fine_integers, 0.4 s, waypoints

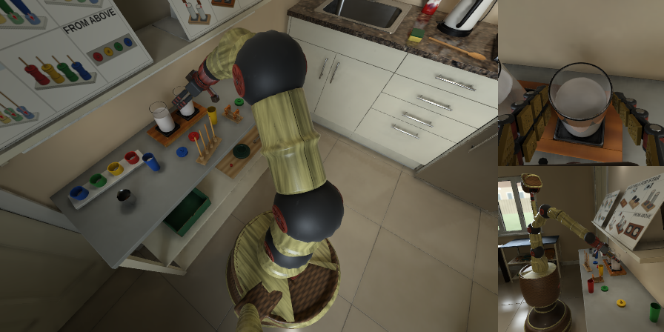R 749 -92 108, 65 28 -71, 40 -91 0, 83. Base. Camera 29 146 685, 40 -34 -85, -65 -76 0
74945,-9157,10831,-27063,-5738,-11264,8274,0,0,0

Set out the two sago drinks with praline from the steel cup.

72872,-10060,13458,-27012,-5738,-11405,8277,-10,1,-1
